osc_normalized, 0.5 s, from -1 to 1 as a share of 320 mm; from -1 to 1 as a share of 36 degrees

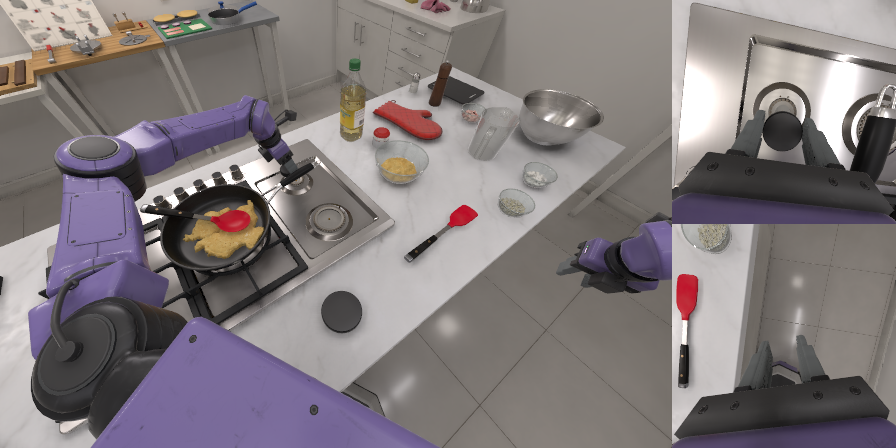R 536 -320 1053, 32 -5 -94, -18 -98 -1, 36. L 625 427 993, 29 -17 -94, -49 -87 0, 52. Base. Head 25 54. Camera 116 31 1547, 53 25 -81, 42 -91 0

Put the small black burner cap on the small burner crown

[0.000, 0.000, 0.000, 0.000, 0.000, 0.000, 0.24, 0.036, -0.025, -0.095, 0.000, 0.000, 0.000, 0.11, 0.000, 0.000, 0.000, 0.000, 0.000]
